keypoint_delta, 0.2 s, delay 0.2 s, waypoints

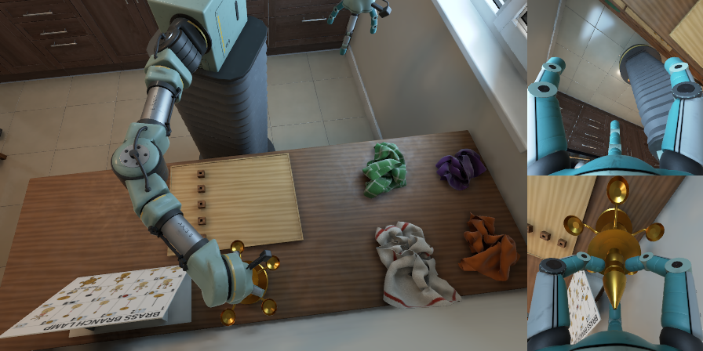R -78 716 9, 2 100 0, 9 0 -100, 32, tips 0 -24 132, 21 12 133, -21 12 133. L 265 584 753, 0 100 0, -34 0 -94, 142, tips 0 82 147, 71 -41 147, -71 -41 147. Base. Camera 1010, -2 92 39, 100 2 0

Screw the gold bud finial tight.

R499501501501499490499499508t500505500i495498500m504498500 L500501500500499500500499500 B500500500
